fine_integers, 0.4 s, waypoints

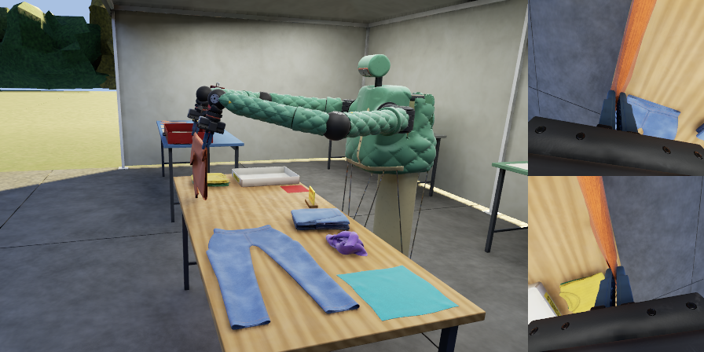R 1053 -136 339, 27 0 -96, 96 0 27, 4. L 1056 246 339, 27 0 -96, -96 0 -27, 4. Base. Camera 1311 1873 644, -30 -92 -25, -95 30 3
105303,-13578,33893,20700,20793,2814,439,105601,24650,33893,-20751,20793,-2831,427,0,0,0

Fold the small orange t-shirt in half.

102179,-14493,30465,20493,20567,3220,569,102558,23710,30477,-20510,20547,-3240,0,6,0,4
